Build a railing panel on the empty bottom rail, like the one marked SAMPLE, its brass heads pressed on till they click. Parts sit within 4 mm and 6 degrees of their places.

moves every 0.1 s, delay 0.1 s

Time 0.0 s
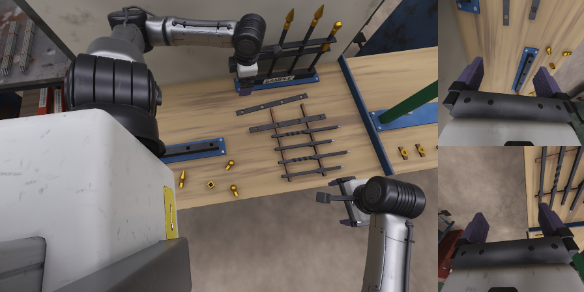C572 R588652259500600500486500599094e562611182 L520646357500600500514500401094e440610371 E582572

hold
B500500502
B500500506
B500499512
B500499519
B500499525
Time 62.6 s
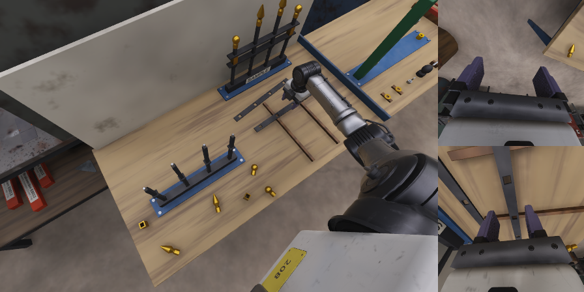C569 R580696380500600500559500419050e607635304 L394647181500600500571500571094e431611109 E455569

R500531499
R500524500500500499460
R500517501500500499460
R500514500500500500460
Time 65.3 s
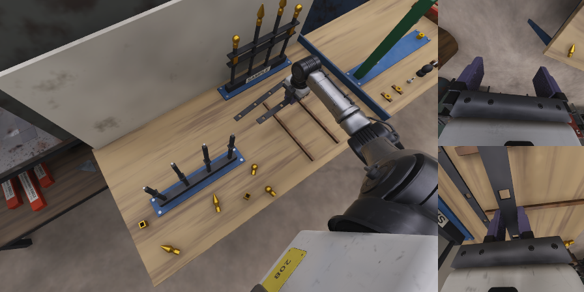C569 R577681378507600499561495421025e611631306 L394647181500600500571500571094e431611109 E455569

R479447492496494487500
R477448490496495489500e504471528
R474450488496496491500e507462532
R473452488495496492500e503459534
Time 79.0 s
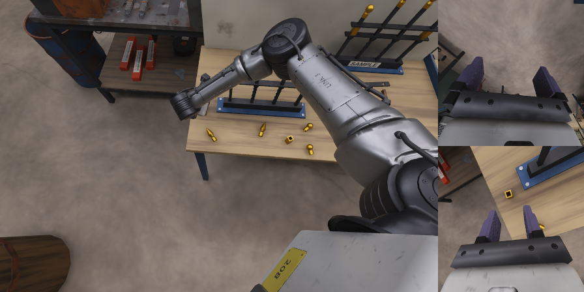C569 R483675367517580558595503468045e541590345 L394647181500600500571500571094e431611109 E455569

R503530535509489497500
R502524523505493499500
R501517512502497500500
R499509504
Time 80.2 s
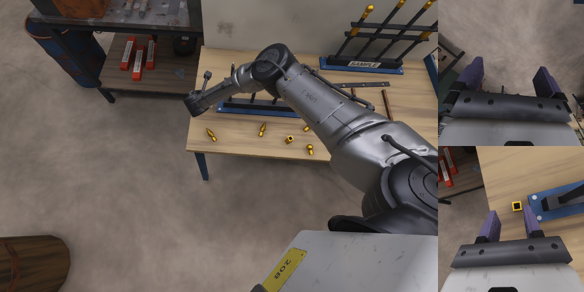C569 R488693389513570570598500482045e537604339 L394647181500600500571500571094e431611109 E455569

R503526507
R500524501
R500521499500500500460
R500517500500500500460
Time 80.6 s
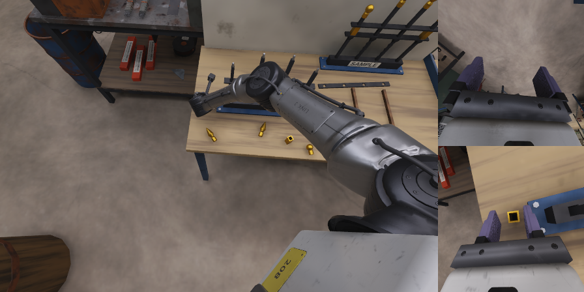C569 R489703392513570570598500482045e533612333 L394647181500600500571500571094e431611109 E455569

R500515500500500500460
R499509500500500500460
R500503500
hold
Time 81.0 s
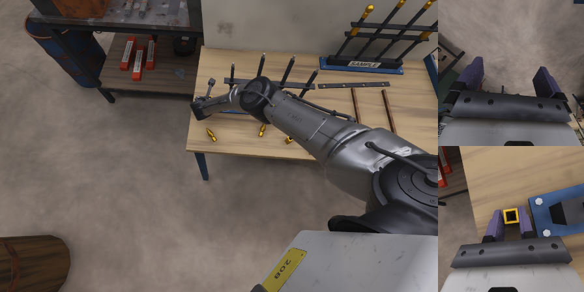C569 R489708392513571570598500482021e531616329 L394647181500600500571500571094e431611109 E455569

hold
hold
R500499500
R500494500
R500489500e504486510
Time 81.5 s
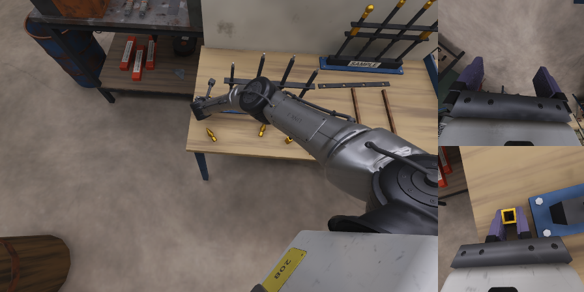C569 R489708392513571570598500482020e531616330 L394647181500600500571500571094e431611109 E455569

R500481501
R500475501
R500477500
R500484500
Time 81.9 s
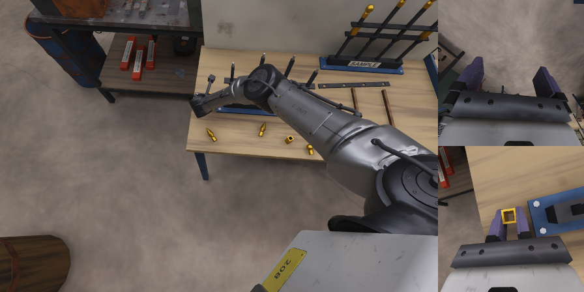C569 R489699392513570570598500482020e535607336 L394647181500600500571500571094e431611109 E455569

R500493500
hold
R500500500
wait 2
R500504500497500501500
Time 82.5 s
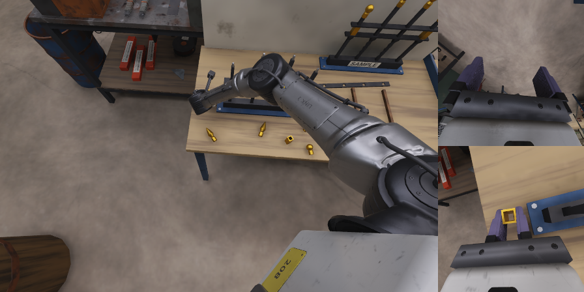C569 R489697392513571570598500482020e536606337 L394647181500600500571500571094e431611109 E455569

R500510500494500502500
R500518500492500502500
R500524499493499502500
R499523499495499501500
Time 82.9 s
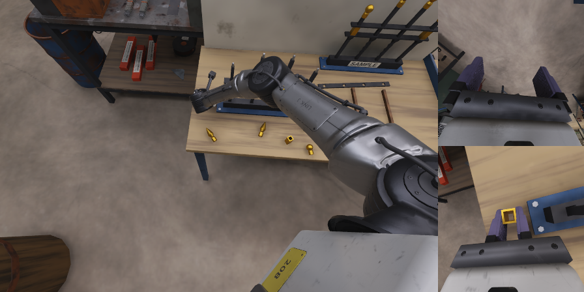C569 R489701392511576564598500482020e535608336 L394647181500600500571500571094e431611109 E455569

R500517500498500500526
R499508500
hold
R500500500
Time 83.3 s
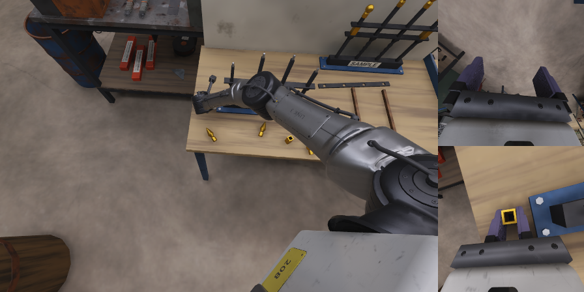C569 R489708392511578561598500483031e532614331 L394647181500600500571500571094e431611109 E455569

hold
hold
hold
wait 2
R500495500
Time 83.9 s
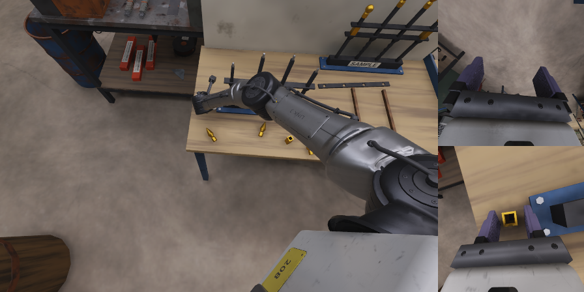C569 R489708392511578561598500483046e532614331 L394647181500600500571500571094e431611109 E455569

R500489500
R501480501
R501473502501500500500e511475518
R501468505505500499500
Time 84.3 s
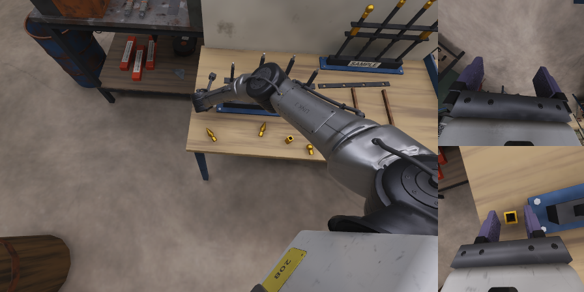C569 R489701392511578562598500483046e536607337 L394647181500600500571500571094e431611109 E455569

R501467508508500498500
R501475507507500498500
R501484505505500499500
R500492502
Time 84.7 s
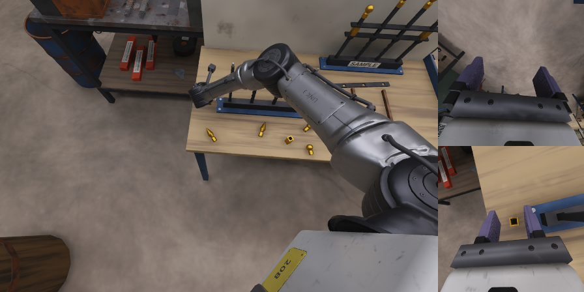C569 R490690395512571569599500483046e539600341 L394647181500600500571500571094e431611109 E455569

R500497500501500500500
R500500500
hold
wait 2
R499507499
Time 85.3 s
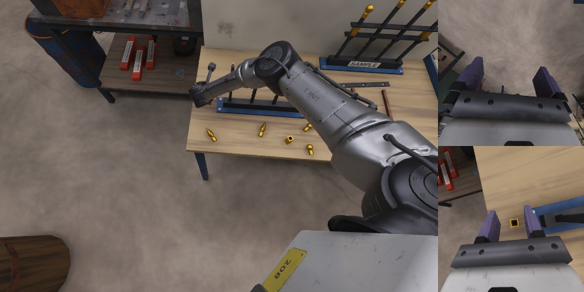C569 R490689395512571570598500483046e539600341 L394647181500600500571500571094e431611109 E455569

R499515498
R499526496
R500532497
R500532498
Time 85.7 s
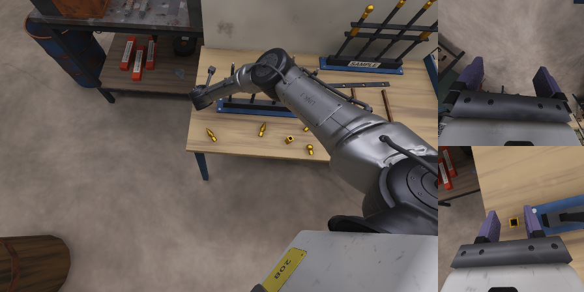C569 R489697394512571569598500483046e535608336 L394647181500600500571500571094e431611109 E455569

R500525499501500500460
R499518500501500500460
R499514500500500500460
R500508500
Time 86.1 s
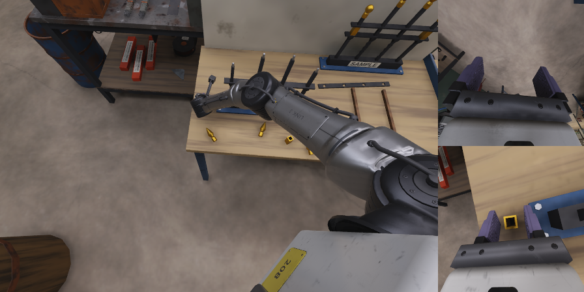C569 R489707394512570570598500483046e530616329 L394647181500600500571500571094e431611109 E455569

hold
R501500501500500500461
hold
hold
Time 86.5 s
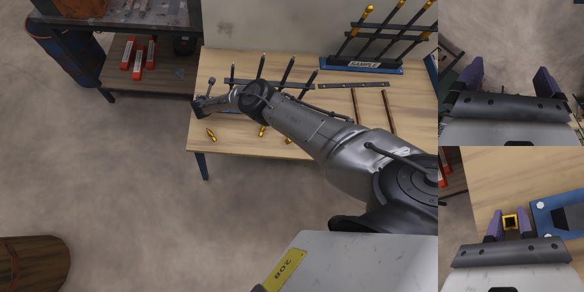C569 R489708394512571570598500483022e530617328 L394647181500600500571500571094e431611109 E455569

R500499499
R500495499
R500489500
R500480502e508479517
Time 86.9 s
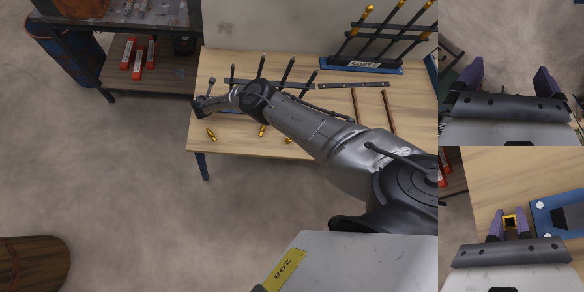C569 R489708393512571570598500483020e531616329 L394647181500600500571500571094e431611109 E455569

R500474501
R500477501
R500485500
R500493499
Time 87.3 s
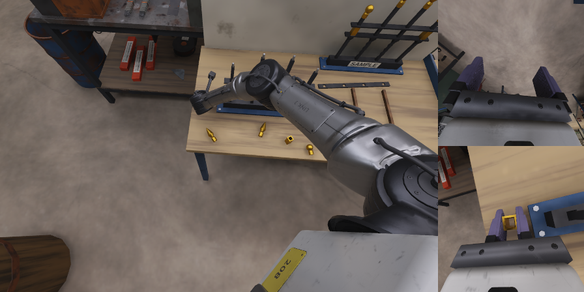C569 R490699394512571570599500483020e535607336 L394647181500600500571500571094e431611109 E455569

hold
hold
hold
R500493498
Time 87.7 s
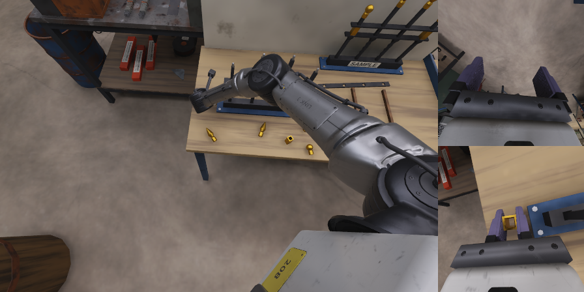C569 R490697394512571570598500483020e536606337 L394647181500600500571500571094e431611109 E455569

R501485495
R503474487499498501500
R504466478497496502500
R506460471496495504500e532462521
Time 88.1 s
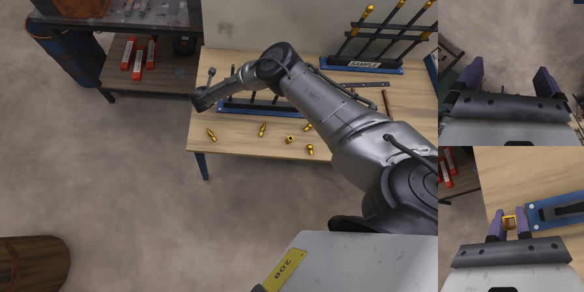C569 R490687388509572569599501486020e543597343 L394647181500600500571500571094e431611109 E455569

R506457469496494504500
R507454471496494504500
R508452475496494504500
R509450482497494503500
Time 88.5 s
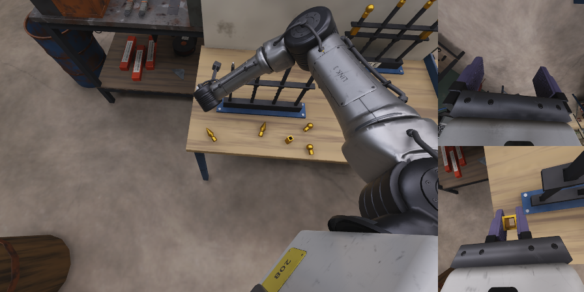C569 R493671377500575566600506493020e554585348 L394647181500600500571500571094e431611109 E455569

R511448489498494502500
R515448499500495501500e535470502
R519450507502497500500e534470500
R523454517504499498500
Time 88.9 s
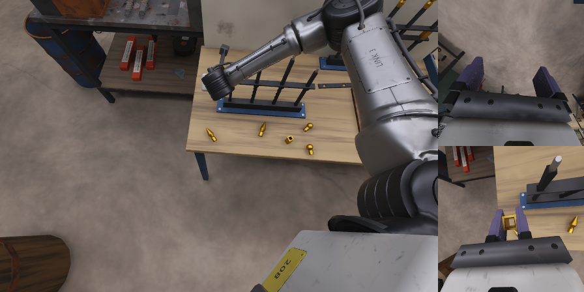C569 R499647375493576565600509501020e572570351 L394647181500600500571500571094e431611109 E455569

R527459524505501497500
R531470530505505495500
R531481531505508494500
R523494524503507495500
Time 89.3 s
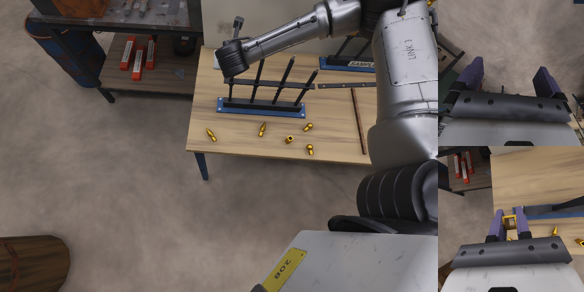C569 R511634386501572570600502496020e584564349 L394647181500600500571500571094e431611109 E455569

R513503514501504497500
R506505506
hold
hold
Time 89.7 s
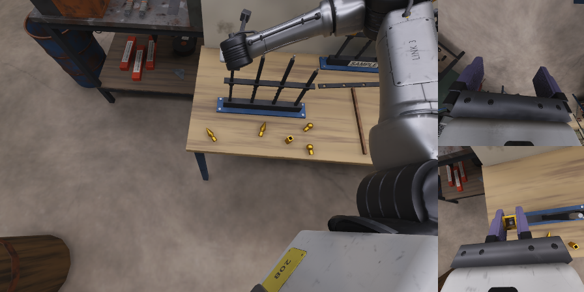C569 R515635390506571570600500492020e585564349 L394647181500600500571500571094e431611109 E455569

hold
R497502499
R496503498
R496504498
R497504499501501501500
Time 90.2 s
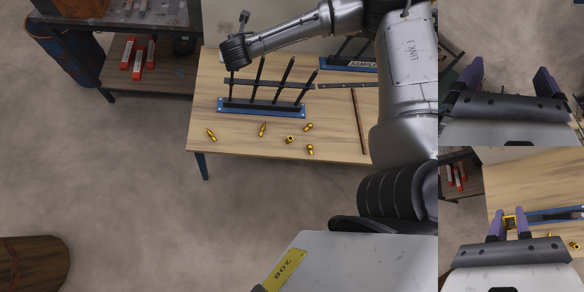C569 R514636389506571570600500492020e583565349 L394647181500600500571500571094e431611109 E455569

R498507500
R500509500500500500500
R500512500
R500513500
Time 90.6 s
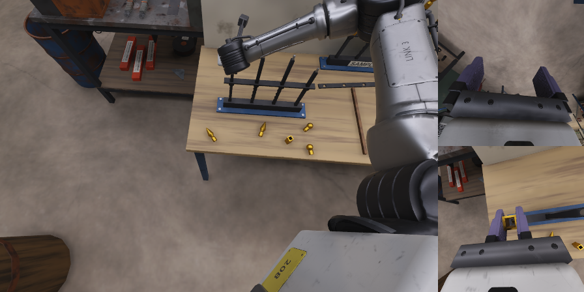C569 R514639389506571571600501492020e582567349 L394647181500600500571500571094e431611109 E455569

R500516500e494505501
R500518500e493506501
R500523500e492511501
R500528499e494519500
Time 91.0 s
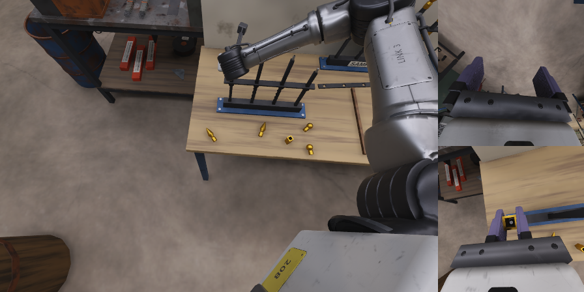C569 R514645389506571571600500492020e580569350 L394647181500600500571500571094e431611109 E455569

R500531500e495522499
R500530500e490517500
R500523500e491511500
R500515500
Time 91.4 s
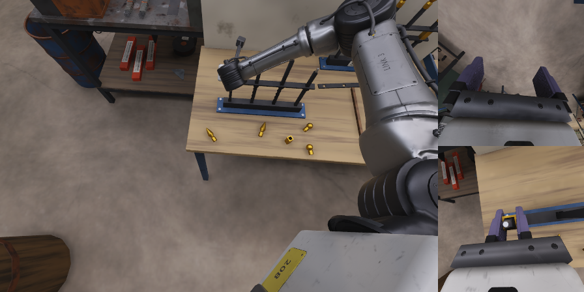C569 R514659389506570571600500492020e575577350 L394647181500600500571500571094e431611109 E455569

hold
R500502500
hold
hold
R500500500500500500526
